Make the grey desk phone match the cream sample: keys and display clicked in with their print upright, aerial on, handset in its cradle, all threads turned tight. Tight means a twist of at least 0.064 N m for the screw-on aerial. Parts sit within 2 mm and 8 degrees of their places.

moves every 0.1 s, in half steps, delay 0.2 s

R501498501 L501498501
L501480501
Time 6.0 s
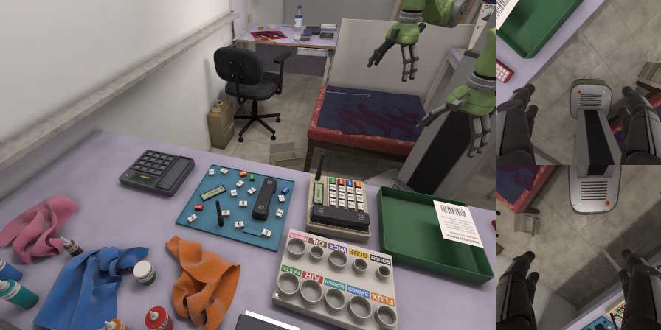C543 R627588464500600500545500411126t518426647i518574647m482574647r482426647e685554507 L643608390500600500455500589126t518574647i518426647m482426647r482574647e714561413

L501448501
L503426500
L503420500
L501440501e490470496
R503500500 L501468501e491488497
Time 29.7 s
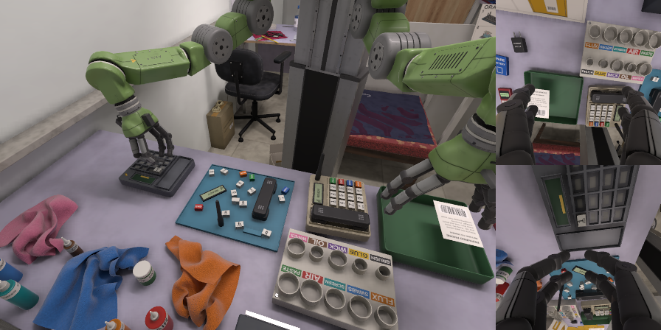C543 R438617385528595489537500593024t519479647i518519647m482520646r482480647e475558446 L583592316500600499403500523126t518574647i518426647m482426647r482574647e585551390

R607536463501426525500
R602544468496426524500m500499500r500501500
R595554469492428523500
R570556478492442517500
R542552488495460511500
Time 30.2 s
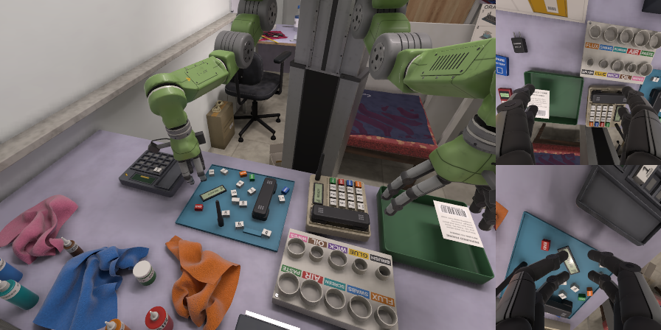C543 R464627376508600503472499596028t519478646i518522647m482522646r482478646e492561443 L583592316500600500403500523126t518574647i518426647m482426647r482574647e585551390

R518534495496480504500
R506514500496492502500
hold
R497498503
Rt500501500i500499500r500501500
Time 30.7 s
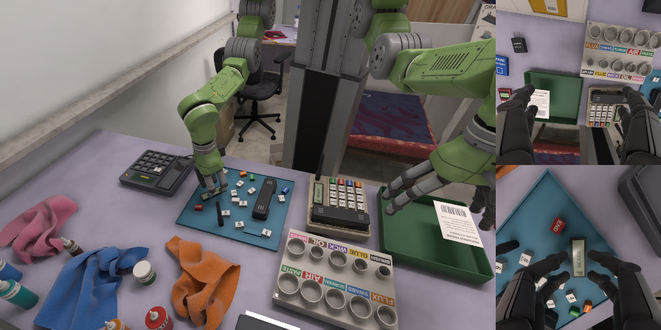C543 R472636373500600500448500585028t519478646i518522647m482522646r482478646e498566445 L583592316500600500403500523126t518574647i518426647m482426647r482574647e585551390

R500512503t500504500i500495500m500496500r500505500
R500526503t500504500
R500526503t500504500i500495500m500495500r500505500
Rt500504500i500495500m500495500r500505500
Rt500504500i500495500r500505500
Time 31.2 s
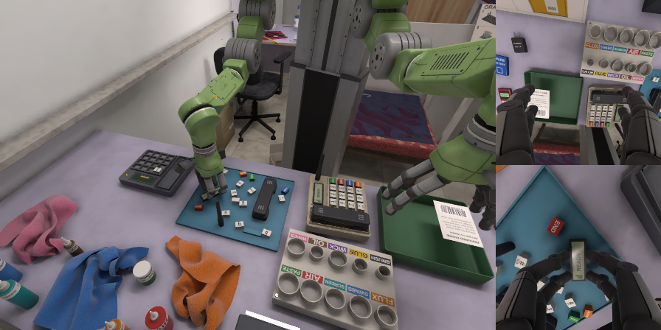C543 R472639373500600500448500585021t519481646i518518647m482519646r482482646e498567445 L583592316500600500403500523126t518574647i518426647m482426647r482574647e585551390

Rt500504500i500500499m500501500r500505500
Rt500505501m500501500r500506500
Rt500504500i500501500r500506500
Rt500505500r500506499
Rt500506500r500507499
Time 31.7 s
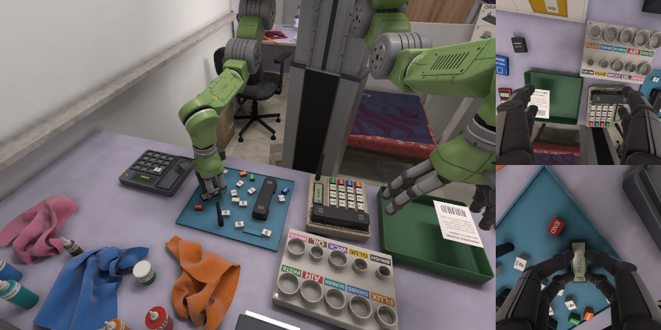C543 R472640373500600500448500586013t519488647i518517646m482517647r482486647e498567445 L583592316500600500403500523126t518574647i518426647m482426647r482574647e585551390

Rt500503500r500502499
Rt500503498i500494498m500494498r500507497
R499502507t500506496i500488496m500488496r500511495
Rt500509495i500484494m500484494r500515493
Ri500485494
R500500503
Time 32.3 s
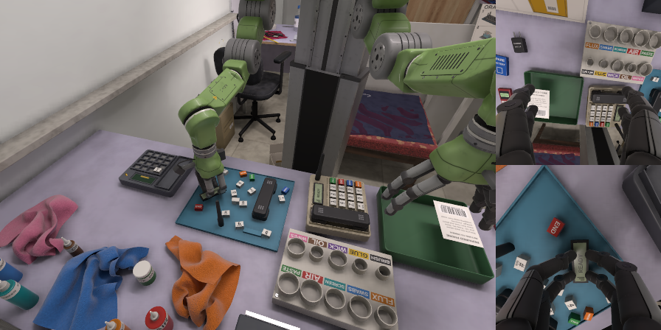C543 R472640373500600500448500586012t518490647i518518647m482518647r482488647e498567445 L583592316500600500403500523126t518574647i518426647m482426647r482574647e585551390

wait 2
R499498504
hold
R500496503
R501496501500500500500
R500492500
R499488501
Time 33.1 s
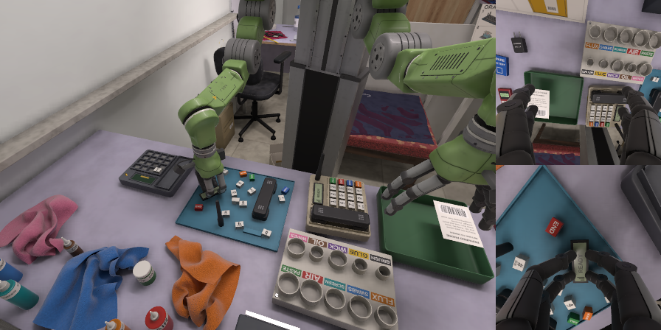C543 R472639373500600500448500586012t518490647i518518647m482518647r482488647e498567445 L583592316500600500403500523126t518574647i518426647m482426647r482574647e585551390

hold
R500494503
hold
hold
R493482504500504500500
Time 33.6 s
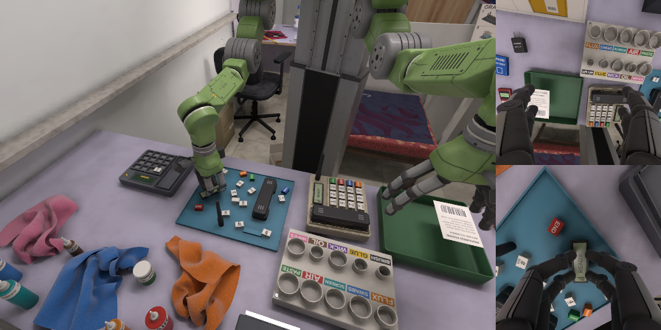C543 R472638373500600500448500586012t518490647i518518647m482518647r482488647e498566445 L583592316500600500403500523126t518574647i518426647m482426647r482574647e585551390

R479464508500510500500
R441458516500528500500
R403466527500544500500
R381474530500554500500
R375482530500556500500
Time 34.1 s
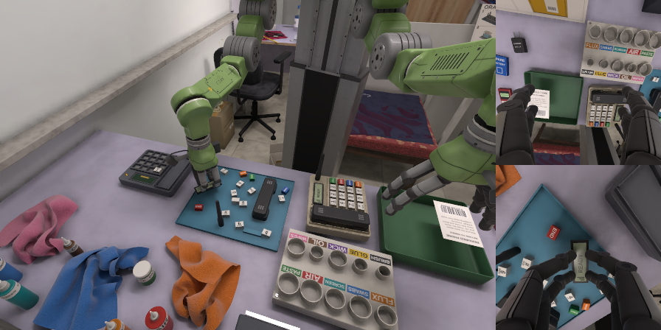C543 R467632374500600500456500590012t518490647i518518647m482518647r482488647e496565445 L583592316500600500403500523126t518574647i518426647m482426647r482574647e585551390

R375486530500556500500
R376488532501556501500
R376490532501556501500
R382496531501552501500
R412510524499540501500
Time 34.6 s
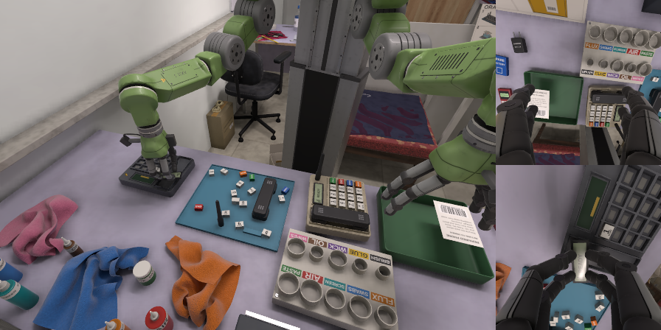C543 R438628380501600500498500600012t518490647i518518647m482518647r482488647e483562442 L583592316500600500403500523126t518574647i518426647m482426647r482574647e585551390

R447520516499526501500
R479518508
R494506503
hold
hold
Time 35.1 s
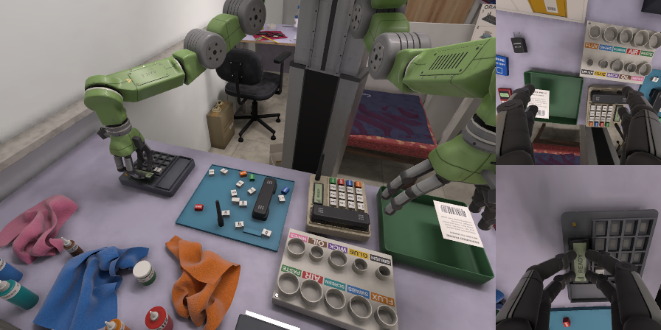C543 R415630386501600500534500594012t518490647i518518647m482518647r482488647e471559439 L583592316500600500403500523126t518574647i518426647m482426647r482574647e585551390

hold
hold
R499508499
R498514496500502500500
R500516497
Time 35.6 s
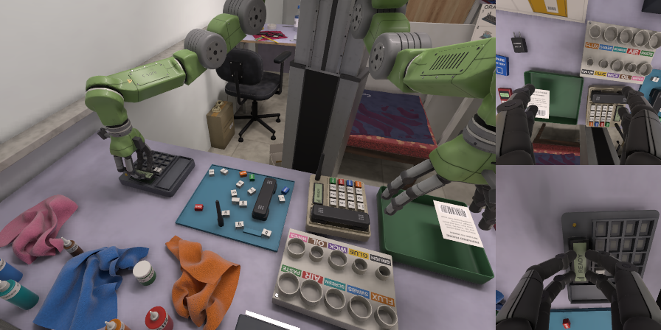C543 R415631386501600500533500594012t518490647i518518647m482518647r482488647e471559439 L583592316500600500403500523126t518574647i518426647m482426647r482574647e585551390

R501512499
R501516501
R501520501
R502528504
R502536504
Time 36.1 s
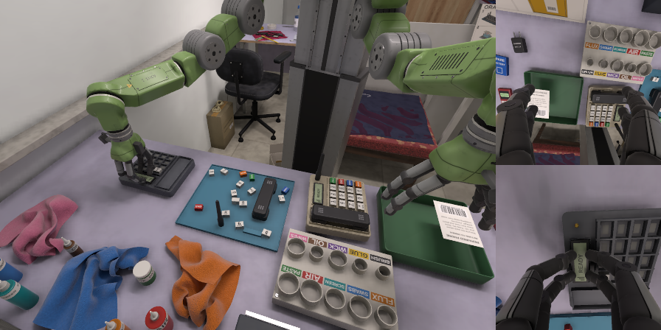C543 R415634385500600500534500594012t518491646i518518647m482519647r482488647e470559438 L583592316500600500403500523126t518574647i518426647m482426647r482574647e585551390

R502536504
hold
hold
R502516504t500506497i500486496m500485496r500512495
R502500504t500497499i500493498m500493498r500502498
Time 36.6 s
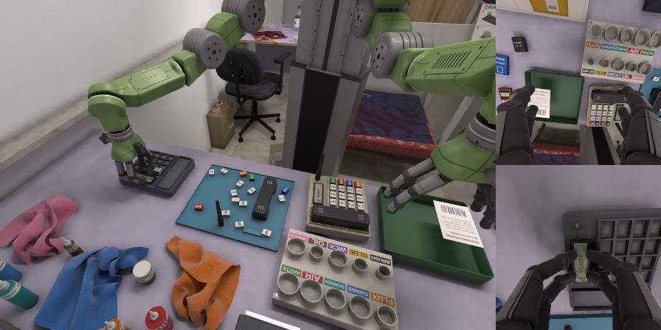C543 R415634385500600500534500594012t518491646i518519646m482520646r482489646e469559437 L584592316500600499403500523126t518574647i518426647m482426647r482574647e585551390

R502498504t500487501i500503500m500502500r500491500
Rt500484501i500506500m500506500r500487500
Ri500508501m500507500r500487501
R503492503m500506500
R500478503i500502500m500502500r500497500
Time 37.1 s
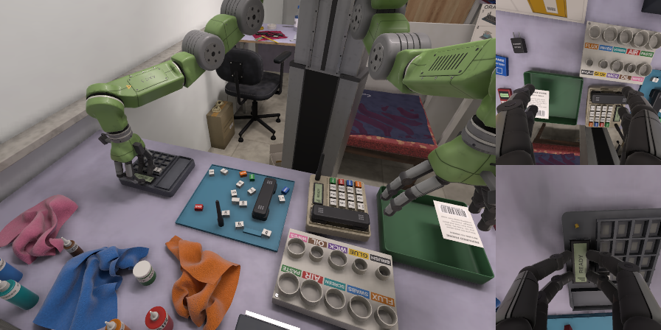C543 R415634385501600500534499594024t518480647i518521646m482520646r482482646e470559438 L583592315500600500403500523126t518574647i518426647m482426647r482574647e585551390

R500468503
R501476501
R501488501
hold
hold
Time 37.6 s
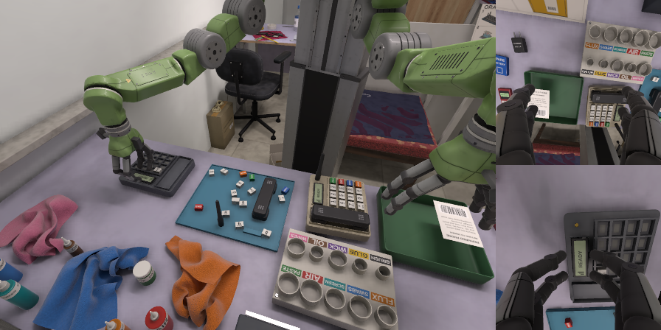C543 R415630385500600500534500594035t518475647i518525646m482525646r482475647e470558438 L583592316500600500403500523126t518574647i518426647m482426647r482574647e585551390

R511480503500498503500t500503500i500498500m500498500r500503500
R528462499503494506500t500502499i500497499r500503499
R563464486505486513500t500506498i500492498m500492498r500508498
R595480472508476521500t500501500i500501500m500500501r500500501
R613496459506472525500t500503500i500497500m500497500r500503500e582516509 Le500502497
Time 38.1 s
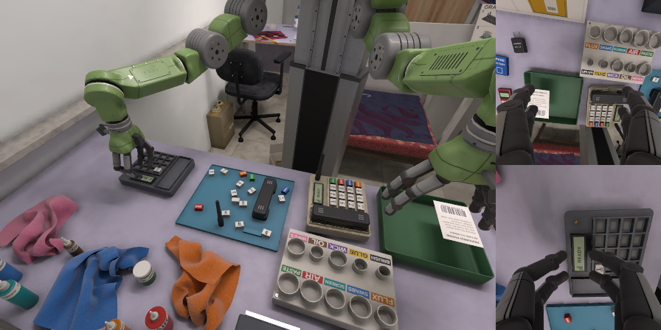C543 R417626385498600500533500595031t518477646i518524646m482524646r482477646e473559439 L583592316500600500403500523126t518574647i518426647m482426647r482574647e585551390

R612506449505472527500t500499501i500501501m500501501r500499501
R603514441505476521500t500501500i500497500m500496499r500504499
R597522438502482516500t500499501i500501501m500500501r500499501
R589530430500490508500m500501500
R579540431
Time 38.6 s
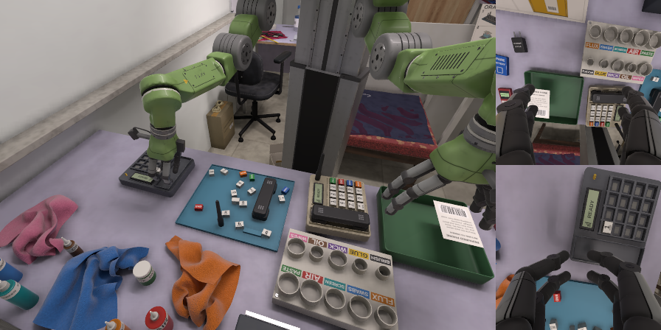C543 R443625374478597503511500599025t518479646i518521646m482521646r482480646e491563441 L583592316500600500403500523126t518574647i518426647m482426647r482574647e585551390

R552542448r500499500
R526540470
R508526488
hold
hold
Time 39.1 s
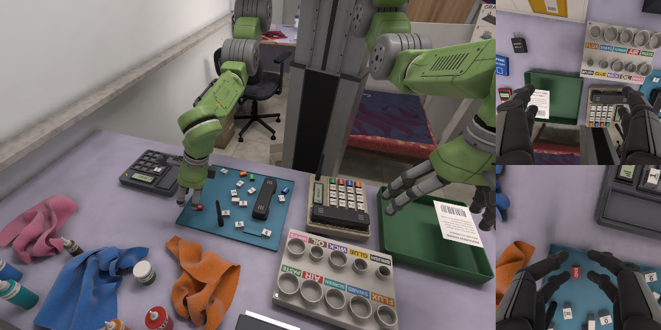C543 R459634359473596503507499600027t518479647i518521647m482521646r482479647e496563432 L583592315500600500403500523126t518574647i518426647m482426647r482574647e585551390

hold
hold
hold
R501514501t500506500i500495500m500496500r500506500
R501524501
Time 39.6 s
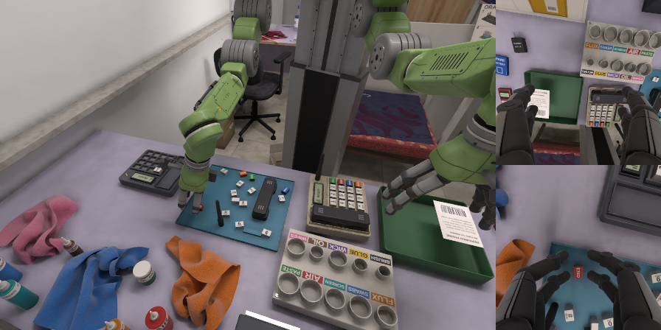C543 R459635359474596502507500600027t518479647i518521647m482522646r482479647e496564431 L583592316500600500403500523126t518574647i518426647m482426647r482574647e585551390

R500520503t500506500i500495500m500496500r500506500
Rt500506500i500495500m500495500r500506500
Rt500506500i500495500r500506500
Rt500506500i500495500m500495500r500506500
Rt500506500i500494500m500501500r500501499
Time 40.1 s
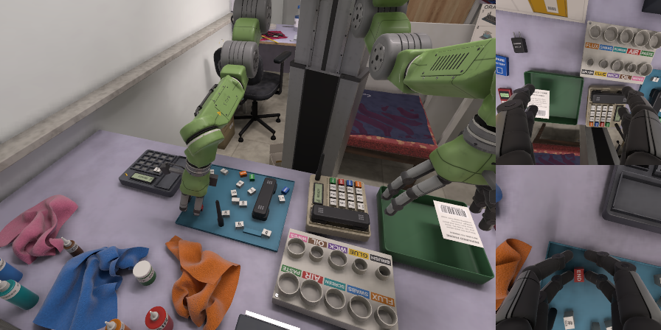C543 R459639359474597502507500600014t518486647i518516647m482517646r482485647e496564431 L583592316500600500403500523126t518574647i518426647m482426647r482574647e585551390

R500500503t500506500i500494500
Ri500494500
Rt500501499i500497499m500498499r500502499
Rt500504498i500494497m500493498r500507498
Ri500495497
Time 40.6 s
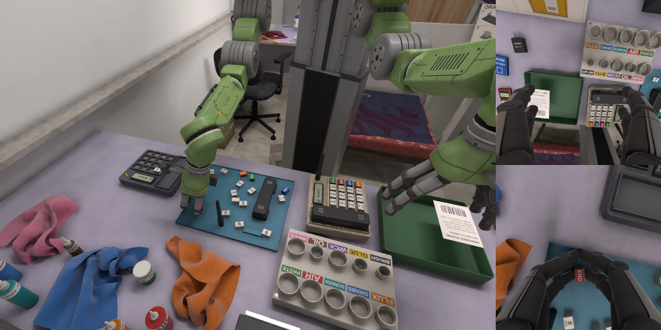C543 R459639359474597502507500600000t519495647i518509647m482517647r482487647e496564431 L583592316500600500403500523126t518574647i518426647m482426647r482574647e585551390

Rr500506498
hold
R500492503
R499482504500504500500
R495466511500518500500
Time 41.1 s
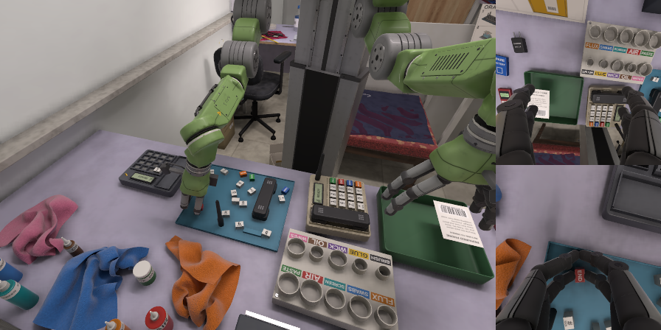C543 R459639359474597502507500600000t518495647i518508646m482516647r482488647e496564431 L583592316500600500403500523126t518574647i518426647m482426647r482574647e585551390

R488454524500538500500
R477456542500568500500
R466466553500594500500
R458474556500608500500t500502498i500496498
R453482558501612499500
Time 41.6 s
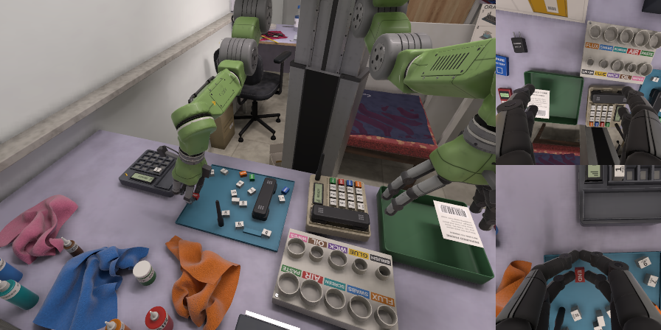C543 R456630365476597510541500591000t519495647i518508646m482516647r482488647e495563432 L583592316500600500403500523126t518574647i518426647m482426647r482574647e585551390

R449486559501612499500
R446488559501612499500
R445490558501610501500
R445494558501610501500
R444494557500610500500
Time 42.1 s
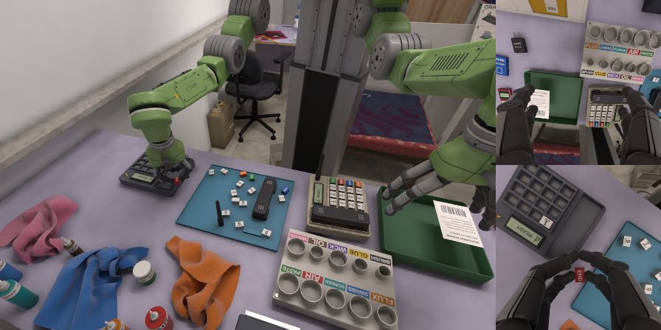C543 R444626379496597525599500517000t518495646i518508646m482516647r482488647e485560431 L583592316500600500403500523126t518574647i518426647m482426647r482574647e585551390

R442494555500610500500
R441496554500608500500
R442498553500608500500
R441500551500610500500
R439502550500610500500
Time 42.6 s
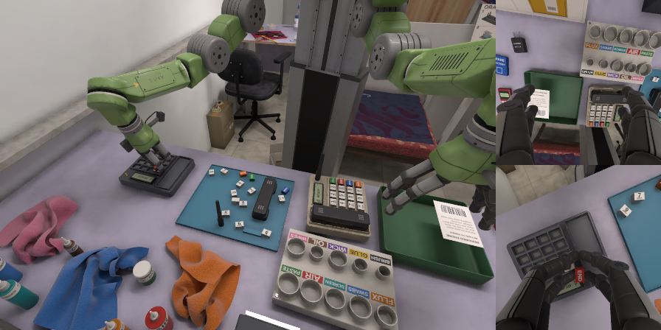C543 R430625393519597517570500428000t518495646i518508646m482516647r482488647e473561436 L583592316500600500403500523126t518574647i518426647m482426647r482574647e585551390

R438508546500610500500
R442514541500604500500
R456522530500582500500
R474526516501552501500
R489518506501524501500
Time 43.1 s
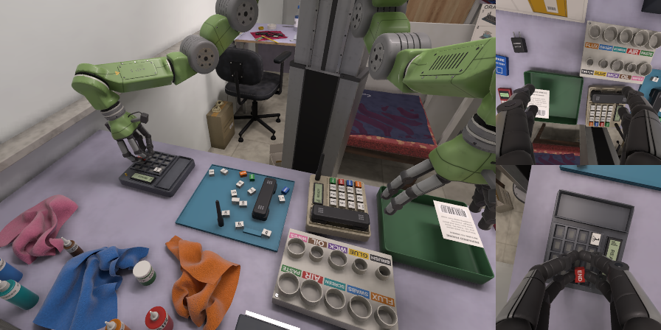C543 R414628403526596495482500402000t518495646i518508646m482516647r482488647e464565446 L583592316500600500403500523126t518574647i518426647m482426647r482574647e585551390

R497506503i500497499
hold
R501498501t500502499
R501500501500500500500
hold
R503500503500502500500
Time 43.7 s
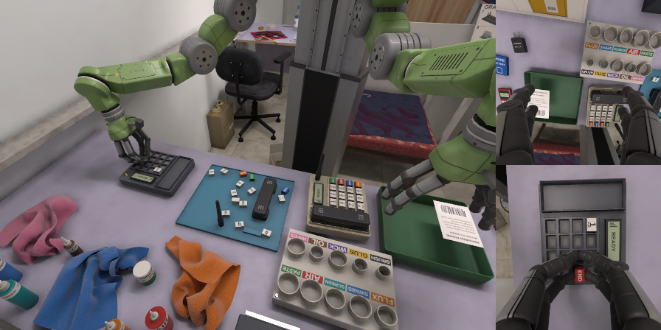C543 R412631404524597492467500406000t518495646i518508646m482516647r482488647e463566448 L583592316500600500403500523126t518574647i518426647m482426647r482574647e585551390

R503500506
hold
hold
hold
R501504501t500501500i500498499m500495499r500504499
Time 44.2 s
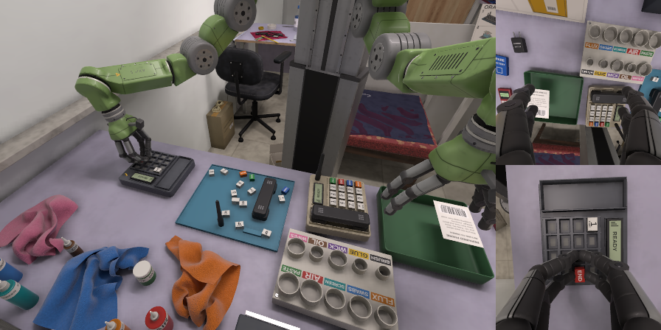C543 R412631405524597491466500406000t518495646i518508646m482516647r482488647e464566449 L583592316500600500403500523126t518574647i518426647m482426647r482574647e585551390

R501510501t500493500i500505500m500499499r500499499
Rt500486501i500512501m500504500r500493500
Rt500485500i500514501m500505500r500491500
R503488503t500490500m500506500r500492500
R501476499497502500500i500505500m500506501r500496500
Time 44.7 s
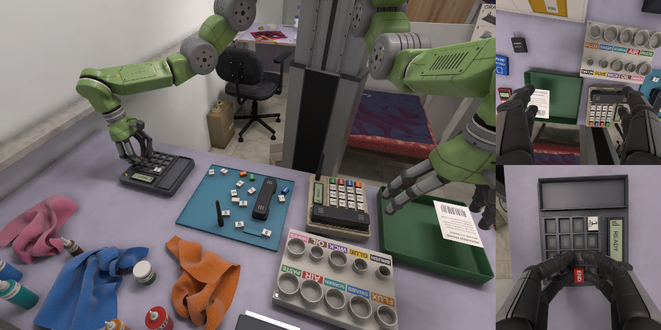C543 R412633405524597491466500406014t518485647i518515647m482517646r482484646e463566448 L583592316500600500403500523126t518574647i518426647m482426647r482574647e585551390

R498476484489504503500t500499500i500501500m500503501
R495486473482506508500
R498498479485504507500m500499500
R501508493
R501520501
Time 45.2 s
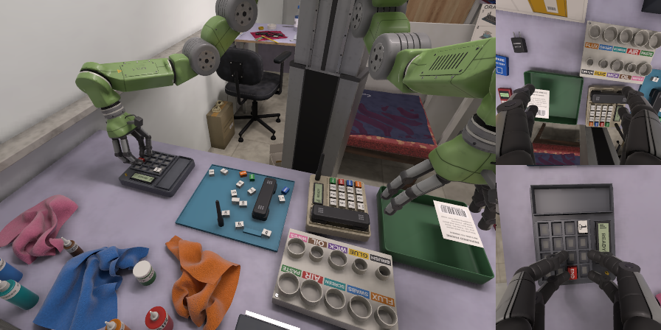C543 R411629401521596483463491407028t518478646i518522647m482522647r482478646e465568450 L583592316500600500403500523126t518574647i518426647m482426647r482574647e585551390

R501528501
R501528501
Rr500500502
Rr500499504
hold
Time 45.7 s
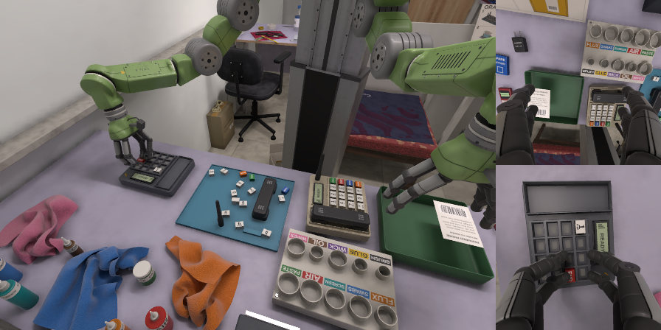C543 R412631400519596482463490408027t518478646i518522647m482522647r482479644e465568450 L584592316500600499403500523126t518574647i518426647m482426647r482574647e585551390

R500516500t500497500i500504500m500504500r500495505
R510486498497496497500t500491500i500509500m500509500r500488505
R524452492497490497500t500489500i500512500m500512500r500482504
R559438479500472500500r500483502
R594444468503456506500t500496500r500495499
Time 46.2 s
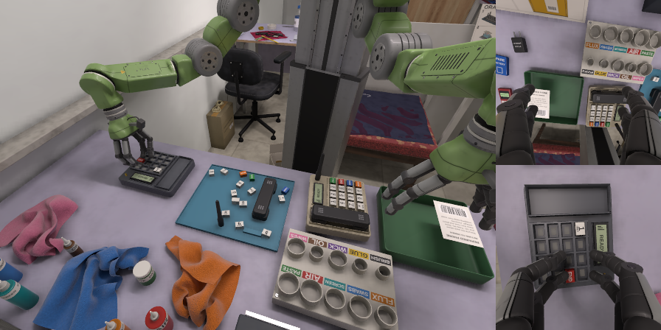C543 R413629400520596482464491407039t518472646i518527647m482527647r482472648e466569450 L583592316500600500403500523126t518574647i518426647m482426647r482574647e585551390

R619464461504446507500r500502498
R623476457503444508500r500504498
R622488456503444508500
R619494456503446508500
R618498457502446507500
